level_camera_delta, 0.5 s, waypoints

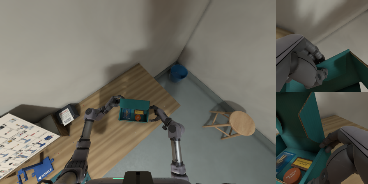R 95 775 113, -74 67 3, -3 -7 100, 76, tips 15 1 125, 25 93 126, 5 91 124, -11 40 66, -27 38 60. L -108 698 196, 100 -9 -4, -4 1 -100, 3, tips 16 -43 120, 22 -60 124, 5 -62 123, -12 -43 56, -28 -40 51. Base. Head 0 69. Camera 851, 0 93 36, 100 0 0

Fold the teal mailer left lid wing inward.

R497505499498499500504t499501499i500499499m500510503r500500500l500500500 L492500494500500500515t500511502i500495501m500495501r500501504l500501503 B500500500 E500500
